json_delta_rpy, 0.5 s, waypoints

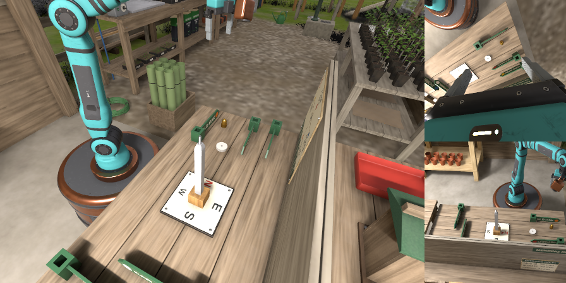R 443 421 464, 0 0 -100, 0 100 0, 110. Camera 1012 -281 712, -46 57 -68, 75 66 5

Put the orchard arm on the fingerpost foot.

{"arm": {"position": {"x": 0.3, "y": -21.0, "z": -4.0}, "rotation": {"roll": -0.2, "pitch": -8.6, "yaw": 0.0}}}
